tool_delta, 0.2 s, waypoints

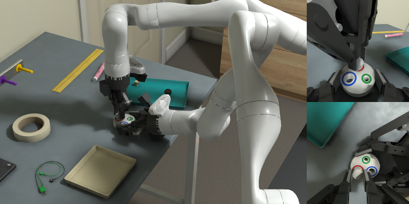R -103 961 1266, 0 100 0, 53 0 -85, 23. L -76 991 1249, -79 36 49, 53 0 85, 69. Camera 1813, 0 59 81, 100 0 0

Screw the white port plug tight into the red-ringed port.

R501500500500500497515 L500500500500500500491
